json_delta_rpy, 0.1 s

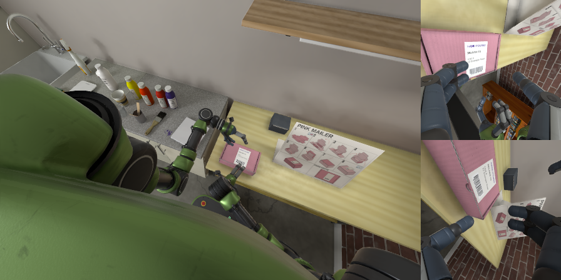R 353 -16 139, 85 -26 -46, 46 -6 88, 50, tips 0 -34 131, 12 33 132, -12 33 132. L 487 49 192, 2 -67 -74, 2 -74 67, 72, tips 0 45 145, 12 -44 147, -12 -44 147. Base. Camera 90 29 916, 42 21 -89, 45 -90 0

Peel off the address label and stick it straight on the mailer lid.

{"done": true}
